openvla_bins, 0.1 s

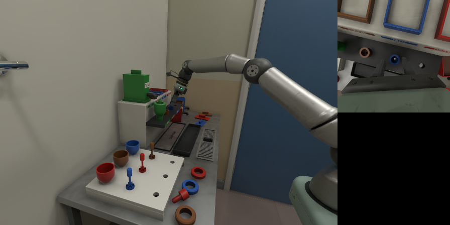R 21 -55 954, -40 87 28, -1 -31 95, 45. Base. Camera 437, 3 -95 -31

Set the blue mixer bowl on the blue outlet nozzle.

131 127 115 128 126 127 104 128 128 128
